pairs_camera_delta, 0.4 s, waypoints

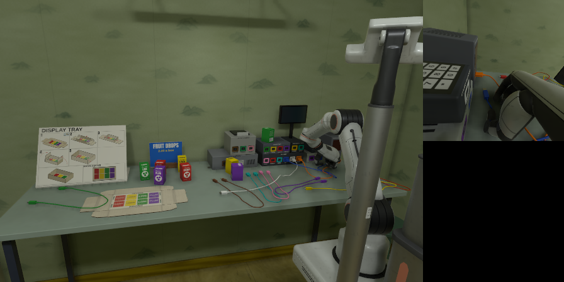R 700 153 1578, 10 76 64, 99 0 -16, 12, tips 25 43 155, 25 91 157, 9 62 105, -14 58 94, -30 56 84. Base. Camera 1391, 1 -96 -27

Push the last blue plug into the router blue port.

position x=-3 y=-20 z=-8 grip=-1 thumb thumb_x=+0 thumb_y=+1 thumb_z=+1 index index_x=+0 index_y=+0 index_z=+0 middle middle_x=+0 middle_y=+0 middle_z=+0 ring ring_x=+0 ring_y=+0 ring_z=+0 little little_x=+0 little_y=+0 little_z=+0 | base forward=+0 left=+0 turn_left=+0.0
